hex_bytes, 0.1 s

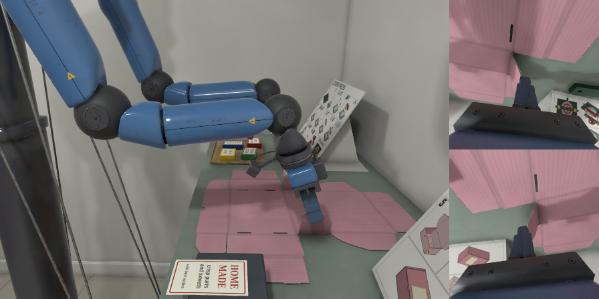R 180 329 576, 35 94 -3, 7 0 100, 0. L 192 329 884, 35 94 0, 0 0 100, 0. Base. Camera 401, 0 31 95, 100 1 0

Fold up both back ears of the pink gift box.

8038BB8197F589A7ECFFF80474481780A89E819FFF800800800
